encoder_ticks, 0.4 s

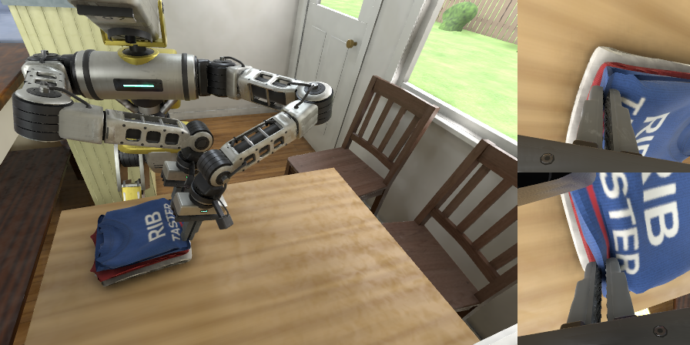R joints 98 -16 -106 91 -85 92 -91, 305 81 846, 13 -32 -94, 25 -90 35, 7. L joints 99 47 -111 113 95 -54 -100, 412 111 846, 7 -34 -94, 27 -90 35, 4. Torso joints 343. Base. Camera 833 164 1395, -75 19 -64, 17 98 9
3158,1869,844,3089,1077,3097,1018,7,3170,2580,781,3339,3131,1433,905,4,343,0,0,2048

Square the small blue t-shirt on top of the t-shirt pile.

3157,1869,843,3088,1077,3096,1018,7,3169,2573,780,3334,3134,1427,907,19,343,0,0,2048
